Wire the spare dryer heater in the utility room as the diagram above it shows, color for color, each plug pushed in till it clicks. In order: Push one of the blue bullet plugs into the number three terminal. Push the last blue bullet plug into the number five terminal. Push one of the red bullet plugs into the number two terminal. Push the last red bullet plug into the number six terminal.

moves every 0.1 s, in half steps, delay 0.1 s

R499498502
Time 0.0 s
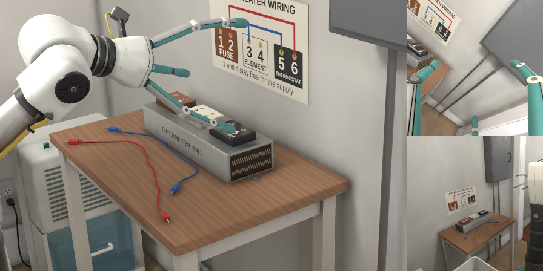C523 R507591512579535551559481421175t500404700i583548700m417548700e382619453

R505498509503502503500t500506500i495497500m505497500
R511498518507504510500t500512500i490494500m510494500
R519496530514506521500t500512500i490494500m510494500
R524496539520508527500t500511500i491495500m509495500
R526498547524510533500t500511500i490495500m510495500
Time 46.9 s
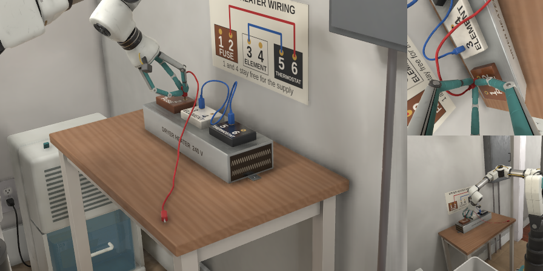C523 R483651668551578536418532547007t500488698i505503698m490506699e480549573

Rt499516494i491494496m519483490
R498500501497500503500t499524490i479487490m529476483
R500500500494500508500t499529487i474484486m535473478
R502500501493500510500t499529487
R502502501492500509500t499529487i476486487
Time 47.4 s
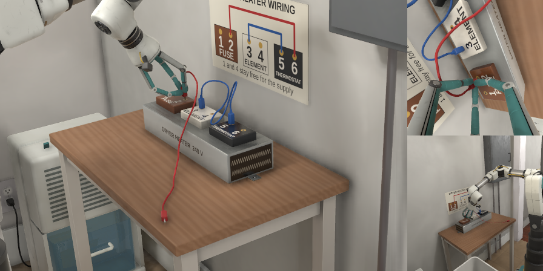C523 R483652668549580535417531546004t500489698i503501697m490506699e480549573

R501506502t499529487i477486488m535472478
R501510502
R500516500
R500518500500500500500t499529487i478487488m535472477
R500524500
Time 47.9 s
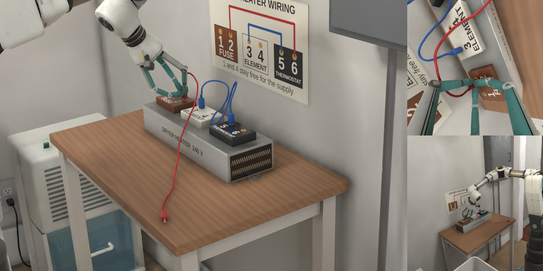C523 R483653668546582533416529545004t500489698i502501697m490506699e481551572

R501526502t499528487i480488489m535473478
R501522502
Rt499529487i481489491
Rt499529487
Rt500528488i472485483m537481480
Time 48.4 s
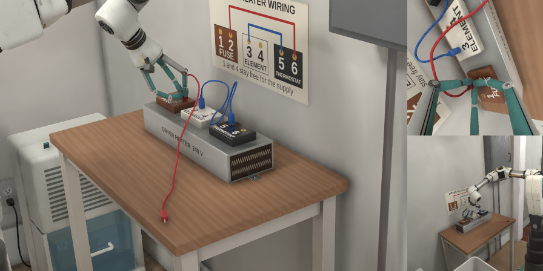C523 R483654668546582533416529545004t500488698i502500696m489504698e481552573

hold
Rt500527489i474486485m535482482
R502510499t500524491i477488487m532483484
R502502499t500522492i479489489m530484486
R500498500t500521493i481490490m528485487
R500494500t500520493m527485488
Rt500519493i482490491m526485488
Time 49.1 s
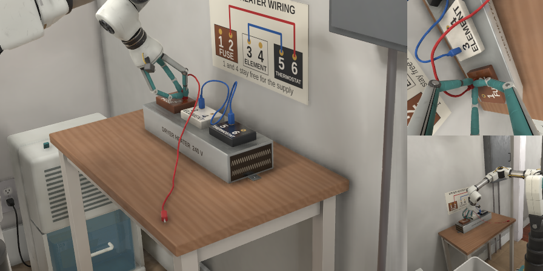C523 R483654668546583533416529545004t500489698i501500696m490506699e481552572

Ri483490491m525485488
Rt500518493
Rm524484488
Rt500512497i491494496m517488493
Rt500509497i493495497m513491495
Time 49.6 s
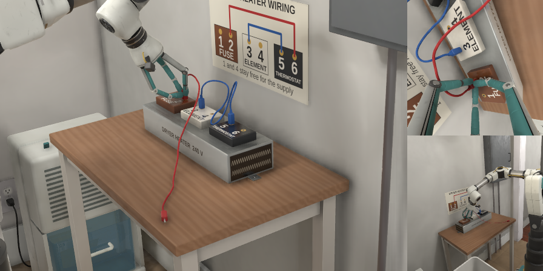C523 R483654668546583532416529545004t500489698i502501696m490506699e481551572

R498498501t500503499i497498499m504497498
Rt500500499i500500499m500500499
Rt500499500i501501500m499500500
Rt500498500i502501500m499500500
Rt500498500i502501500m499501500
Rt500497500i503501500m498501500
Ri502501500m498501500
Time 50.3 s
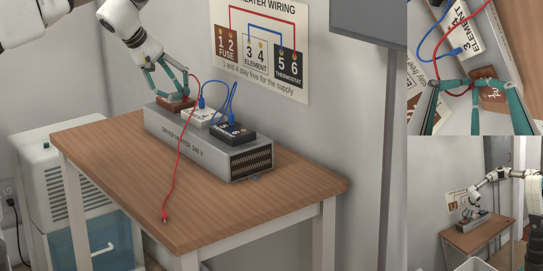C523 R484654668546583532416529545012t500484698i505503696m486508699e481551572

Ri506503501m498501500
R493494498t500492500i513508502m493503500
R491488496t500493501i513508503
R485478492t500494501i510506502m495503500e499484498
R480470489e499478496
R477462486t500499500e498470494
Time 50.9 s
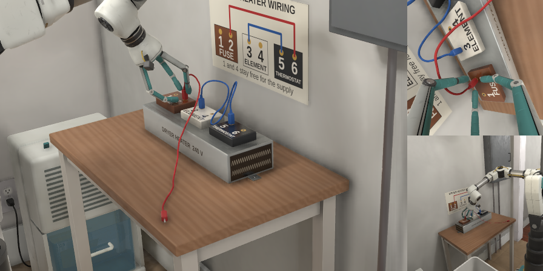C523 R482651667546583533416529545034t500476699i519511699m479512699e481548572

R475460484498500501500
R475458486490496501500
R475464486477490500500i501500500
R473466485467486501500
R469468478461482503500
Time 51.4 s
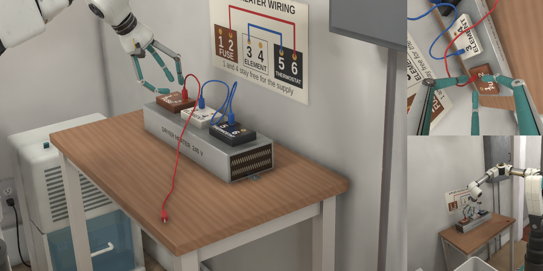C523 R477644664545585528414533540035t500476699i521512699m479512699e479543572

R463468467459480503500
R463470457460478505500
R466476445460480505500
R467482435459480508500
R471490421459478510500
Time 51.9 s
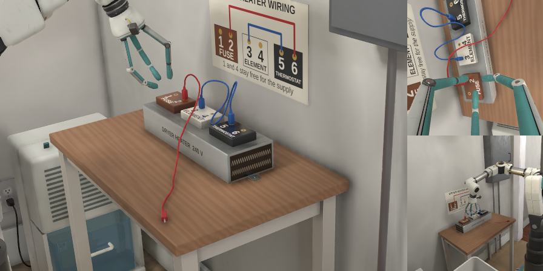C523 R471638655540591509409538518036t500476699i521512699m479512699e478540573

R474494408460478512500
R481502395460478512500
R487508387460478513500
R495516381463478515500
R500524377465480516500
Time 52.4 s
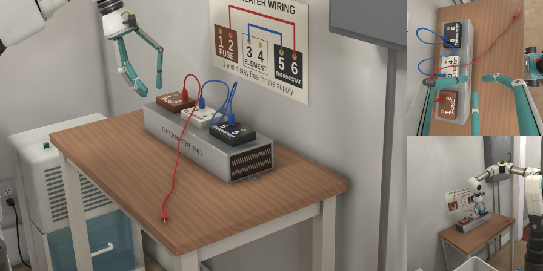C523 R465638630532594485405530489036t500476699i521512699m479512699e483540566

R504530376465480516500e538514452
R509534379467482516500
R514536382468482518500
R518542382470484519500
R520546382471484521500
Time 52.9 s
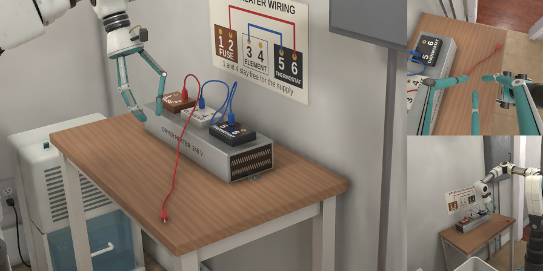C523 R467645602524591467406513469036t500476699i521512699m479512699e492544554

R521552386471484521500
R523560390469482521500
R524566395469482523500
R524572408470482525500
R520572424472484527500
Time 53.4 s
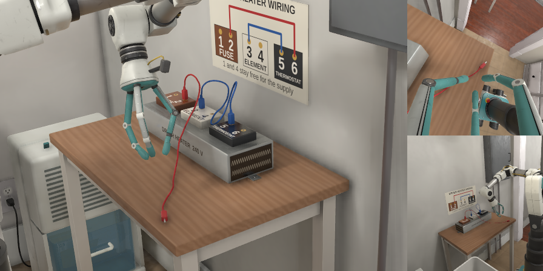C523 R472658576514585449411488456036t500476699i521512699m479512699e499555543

R512566447476486524500
R507552467480488518500
R502530485
R500512494
R498502499
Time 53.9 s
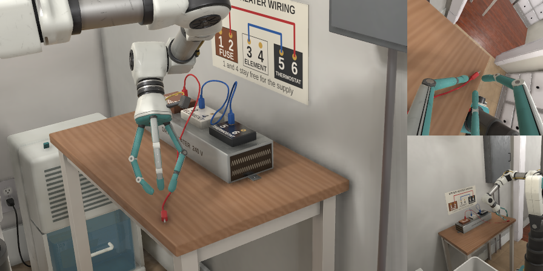C523 R474669566507578438418469452036t500476699i521512699m479512699e499564543

R498498501500500500500
hold
hold
R501514487500502500500
R502532472
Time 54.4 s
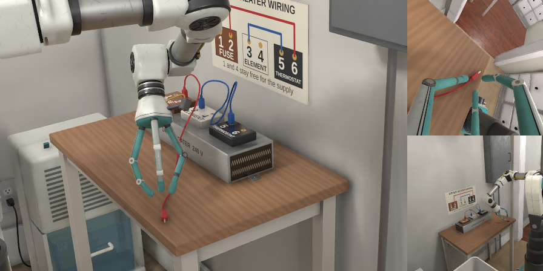C523 R474670566507578437418469452036t500476699i521512699m479512699e499565543

R504542463500502500500e507518479
R504542463500502500500
R501532473
R498524480
R499512490
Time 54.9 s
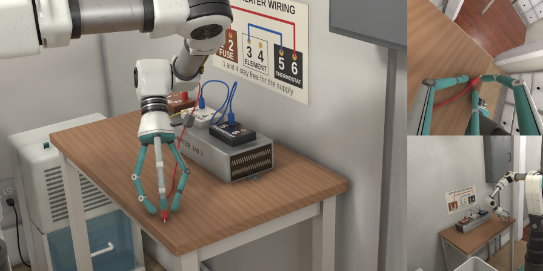C523 R475678559506578437418468453036t500476699i521512699m479512699e500568540

hold
Rt500497501
Rt500497502m498499501
Rt500496502
Rt500499502i498499501m500497501
Rt500503501i496498500m503496500
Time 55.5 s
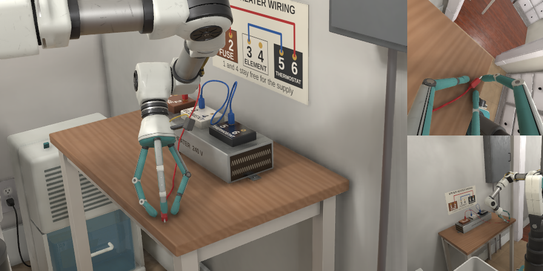C523 R476678559506578438417469453034t500478699i521512699m481513699e501568539

Ri496498500
Rt500504501i495497500m504496500
Rt500503501i496498500m503497500
Rt500503501i496498500m503497501
Rt500504501i495498500m503497501
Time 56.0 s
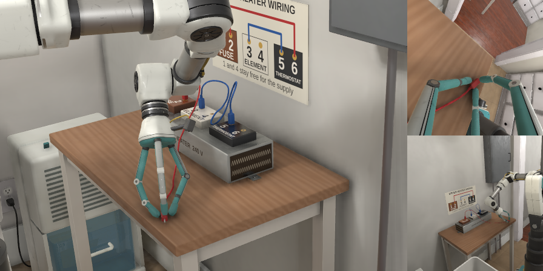C523 R476679558506578438417469453019t500486699i515508700m487509699e501568539

R495502497t500504500i496498500m503497500
Rt500499500i496497500m499499500
Ri496497500
Ri496497500m499499500
Rt500504499i495497498m505495498
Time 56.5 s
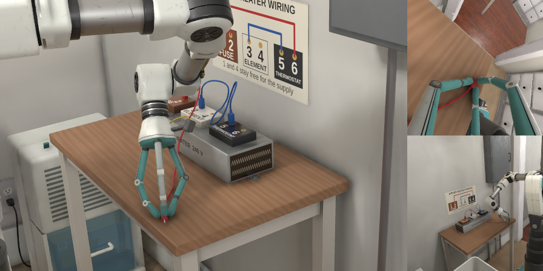C523 R476679558506578437417469453013t500487699i510505700m488508700e501568539

R498500499t500508498i491495496m510493496
R498488501502500499500
R498470501506500498500
R501448504515502496500t500508497i492496497m510492496
R507430509525504493500i496498498m511491495
R515418516535506490500t500508497i496498499
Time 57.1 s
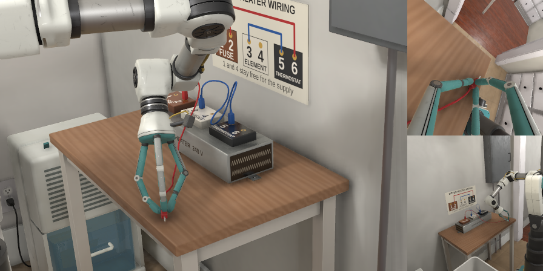C523 R476675558507580440417471452008t500489699i506503698m489508699e501565536

R522414527541508490500m511490495
R531416537543508490500
R538420545543510490500
R546428553543510490500e499454417
R550436559543510492500m510489496e496464422
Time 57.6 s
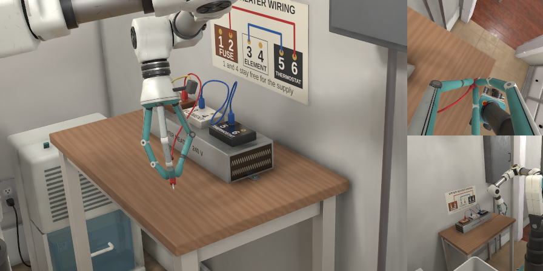C523 R483657567511594468413494452007t500489699i506503698m490508699e504548514

R555444563544510494500
R558450567544508494500
R562456570546510495500t500508497i496499499m510488495
R562464570546510495500
R563472569546510495500
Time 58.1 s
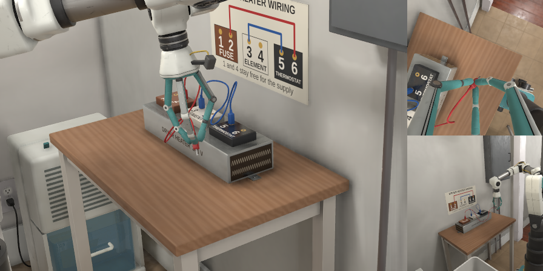C523 R495647582514599497410511459007t500489699i506503698m490507699e503546502

R563478567545508498500t500509497i497500499e497522445
R562486563546508499500e496526449
R559492560546510499500
R555502555546510499500t499510497m511487494
R551508548546508501500t499509497i499500500m511488494
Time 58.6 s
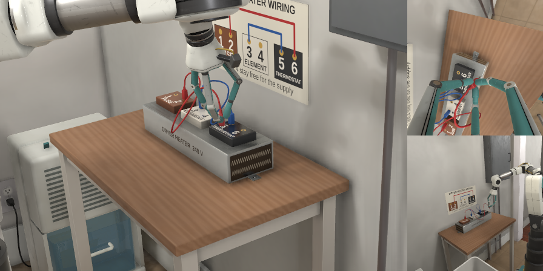C523 R510643600516593533407525473007t500489699i506503698m489507699e502552490

R543514540544506502500t499510497i498499500m511487494
R535516529542506502500t499510497
R526516520536506502500t499511496i496498499m513486493
R516514512528504502500t499510497i499500500m511488494
R508508506t499510497m510488495
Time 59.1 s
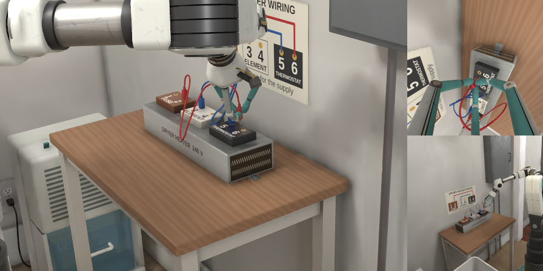C523 R519645609516581557405529486007t500489699i506503698m490507699e501560483

Rt499510497
Rm511488494
hold
hold
hold
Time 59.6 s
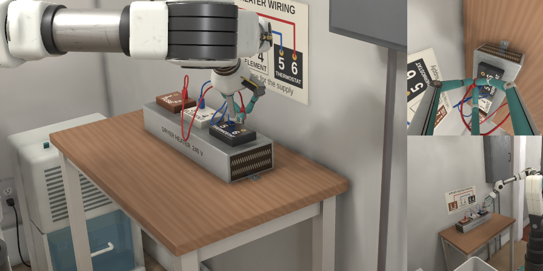C523 R521646610516577562405530489007t500489699i506503699m490507699e501563481

hold
R494498502
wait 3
R496502499499500498500
R496508499
R496512499499498498500
R496512501
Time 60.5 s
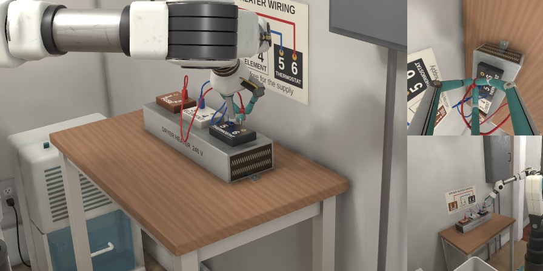C523 R520647610517577562405530488007t500489699i506503699m490507699e501563481

R496512501
R496512501
R496512501
R496512501
hold
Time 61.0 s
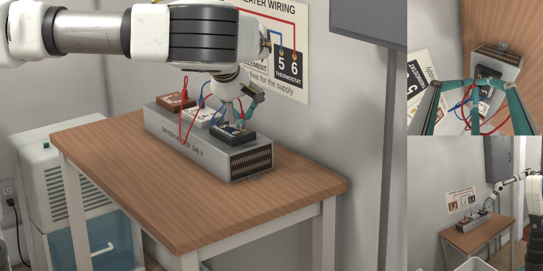C523 R520651610517577562406531488007t500489699i506503699m490507699e501565482

R496504499499500498500
Rt499511496i498499499m512487494
Rt499512495i496498498m513486493
Rt499513495i495497498m514485492
Rt499516494i491495497m518482490
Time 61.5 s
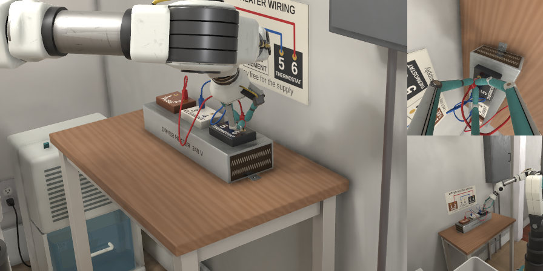C523 R520651610517576562406531488007t500489698i506503698m490507699e501565482

R497500503492500502500t499525489i480488490m529476482
R497500503487500504500t499529486i474485486m534473478e506488521
R497500505485500504500t499530487m535472478
R497500505487500504500t499529487i476486488
R499504504490500503500t500527488i470483482m535478480
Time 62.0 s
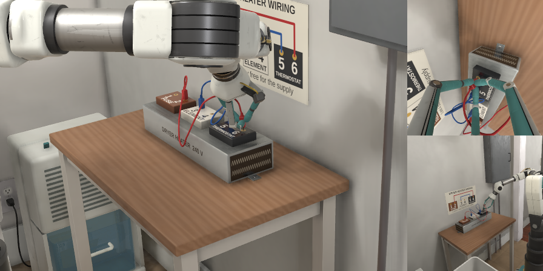C523 R520652610516580558405529486004t500491698i504502697m490507699e502563485

R499510502
R497514503
R497518503
R499524502
R499526502
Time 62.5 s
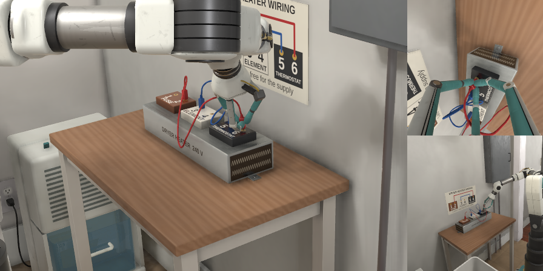C523 R520653610515582555405527485004t500491698i503501696m490507699e503563487

R498524501
R496518501
hold
hold
R496510501t500525490i476487487m533481483
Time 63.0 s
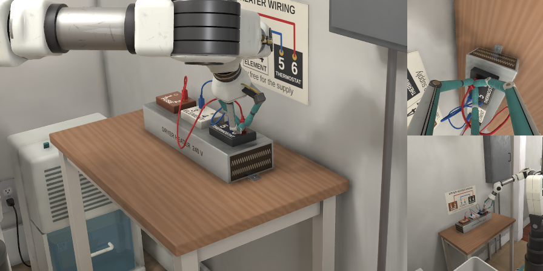C523 R520654610515582555405527485003t500490698i502500695m489506699e503564487

R496502501t500523491i478488489m530483485
R496498501t500521492i480489490m528484486
R496494501t500520492i481490490m527484487
R496494501t500519493i481490491m525484488
Ri482490491
